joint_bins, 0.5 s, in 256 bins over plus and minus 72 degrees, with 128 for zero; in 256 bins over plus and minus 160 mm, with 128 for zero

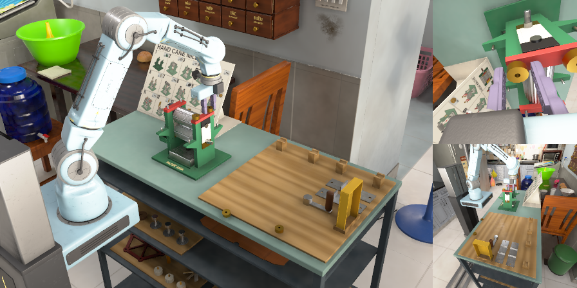R joints 23 24 13 99 -25 67 66, 539 -112 214, 0 0 -100, -100 3 0, 32. Torso joints 543. Base. Camera -562 -1096 955, 64 57 -52, 65 -76 -3

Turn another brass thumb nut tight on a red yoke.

144 128 153 132 116 128 35 112 129 128 128 128
